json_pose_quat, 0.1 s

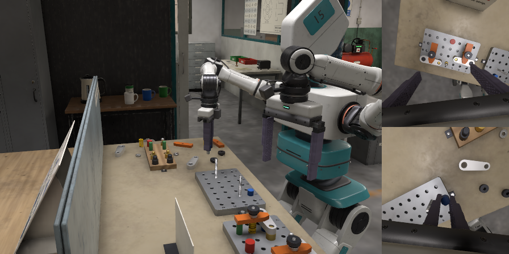R 430 -170 985, 0 -1 -100, -75 -66 0, 21. L 499 360 1126, 0 0 -100, 17 -99 0, 128. Base. Camera 1066 963 1476, -42 -86 -30, -90 44 0
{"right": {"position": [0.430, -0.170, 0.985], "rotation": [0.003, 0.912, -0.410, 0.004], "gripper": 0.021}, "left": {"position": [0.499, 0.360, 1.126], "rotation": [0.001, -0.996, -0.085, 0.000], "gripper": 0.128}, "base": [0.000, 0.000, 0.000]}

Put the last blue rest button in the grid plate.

{"right": {"position": [0.406, -0.118, 0.985], "rotation": [-0.001, 0.912, -0.410, 0.001], "gripper": 0.000}, "left": {"rotation": [0.000, -0.996, -0.085, 0.000]}}
